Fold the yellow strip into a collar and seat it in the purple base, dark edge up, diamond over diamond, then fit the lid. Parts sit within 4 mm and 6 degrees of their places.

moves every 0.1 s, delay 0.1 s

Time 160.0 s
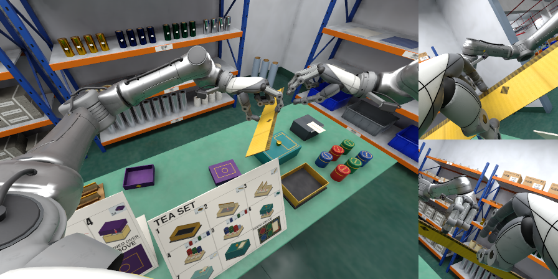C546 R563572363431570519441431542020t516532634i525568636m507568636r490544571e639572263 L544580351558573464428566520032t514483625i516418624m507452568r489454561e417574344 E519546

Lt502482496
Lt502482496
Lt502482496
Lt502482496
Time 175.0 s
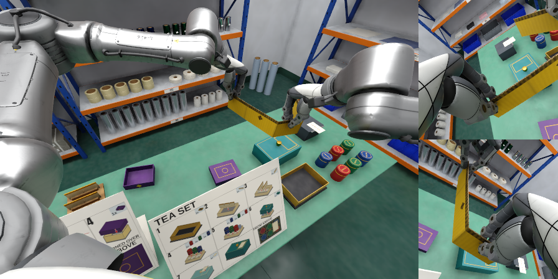C546 R558583346501600508471493596000t517542634i526555635m508556635r489546560e640538267 L522582381500600500415500447000t517457634i526444636m506444635r489454560e415530345 E519546

R492499496500482500500t496518493 L516499502500515500500t501481492
R491499497500483501500t496518493 L516499502500515499500t501481492
R491499497500483501500t496518493 L516499501501514499500t501481492
R490499497500482500500t496518493 L516499499501514500500t501481492
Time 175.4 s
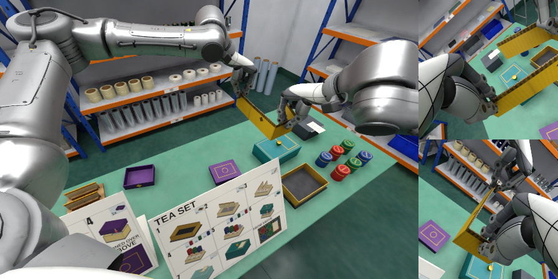C546 R554582345499600508450493586000t517542634i526555635m508556635r489546560e640537267 L528582383500600500406500465000t517457634i526444636m506444635r489454560e420531347 E519546

R490499497500482500500t497518493 L515499498500513500500t501481492
R491499497500484501500t497518493 L514499498500512500500t501481492e519502505
R492499498499486501500t497518493 L511499498500509500500t501481492m500508496
R493499499500487500500t497518493 L508498498500507500500t501481492
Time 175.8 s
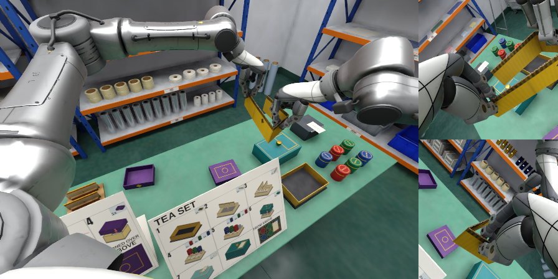C546 R550583344497600507429493570000t517542634i526555635m508555635r489546560e639536267 L535582382500600500401500485000t517457634i526444636m506444635r489454560e427532349 E519546

R493499500500486500500t497518493 L505499498500507500500t500481492
R497498502500487500500t497518493 L504499499500510500500t500481493
R501498504500490500500t497518493 L505499500500513500500t500481492
R503499505500493500500t497518493m499494497 L505500499500516500500t500481492
